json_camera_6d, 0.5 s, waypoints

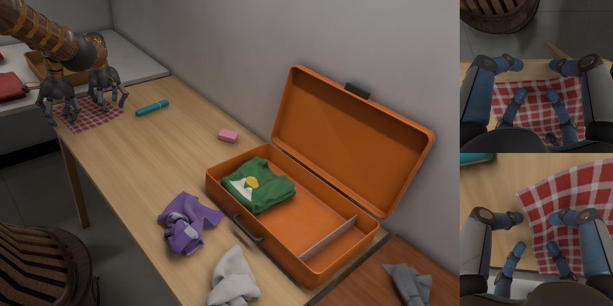R -527 -219 1571, 0 75 67, -99 -8 8, 67, tips 0 -45 179, 43 0 177, 1 42 178, -45 0 179. L -693 -145 1452, -17 82 55, -98 -19 -1, 66, tips 0 44 179, 44 0 179, 0 -41 178, -41 0 177. Base. Camera 850, 8 -79 -61
{"right": {"position": [-0.527, -0.219, 1.571], "rotation": [-0.112, 0.661, -0.742, -0.994, -0.078, 0.081], "gripper": 0.067, "thumb": [0.000, -0.045, 0.179], "index": [0.043, 0.000, 0.177], "middle": [0.001, 0.042, 0.178], "ring": [-0.045, 0.000, 0.179]}, "left": {"position": [-0.693, -0.145, 1.452], "rotation": [-0.100, 0.539, -0.836, -0.981, -0.194, -0.008], "gripper": 0.066, "thumb": [0.000, 0.044, 0.179], "index": [0.044, 0.000, 0.179], "middle": [0.000, -0.041, 0.178], "ring": [-0.041, 0.000, 0.177]}, "base": [0.000, 0.000, 0.000]}

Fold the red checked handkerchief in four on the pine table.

{"right": {"position": [-0.527, -0.214, 1.573], "rotation": [-0.112, 0.662, -0.741, -0.994, -0.073, 0.085], "gripper": 0.074, "thumb": [0.000, -0.044, 0.179], "index": [0.050, -0.001, 0.180], "middle": [0.000, 0.049, 0.180], "ring": [-0.045, 0.000, 0.179]}, "left": {"position": [-0.693, -0.144, 1.454], "rotation": [-0.100, 0.543, -0.834, -0.980, -0.198, -0.011], "gripper": 0.071, "thumb": [0.000, 0.044, 0.179], "index": [0.043, 0.000, 0.179], "middle": [0.000, -0.047, 0.180], "ring": [-0.047, 0.000, 0.180]}, "base": [0.000, 0.000, 0.000]}
